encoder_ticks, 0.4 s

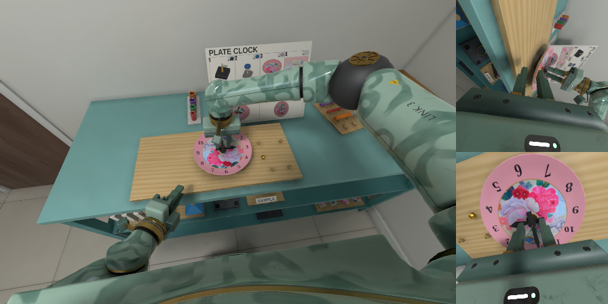R joints 91 11 -110 77 113 -82 91, 500 -42 84, 0 -1 -100, 1 100 -1, 30. L joints 3 47 -61 133 -22 -58 -8, 341 110 79, 82 -37 -44, 40 -19 90, 20. Torso joints 356. Base. Head -8 56. Camera 130 -10 581, 56 -8 -83, -14 -99 0
3080,2174,799,2921,3334,1115,3082,30,2079,2580,1359,3562,1797,1385,1953,20,356,0,0,2048,1958,2683

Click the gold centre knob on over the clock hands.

3119,2196,827,2951,3399,1036,2977,34,2080,2579,1359,3562,1797,1385,1953,20,356,0,0,2048,1959,2682
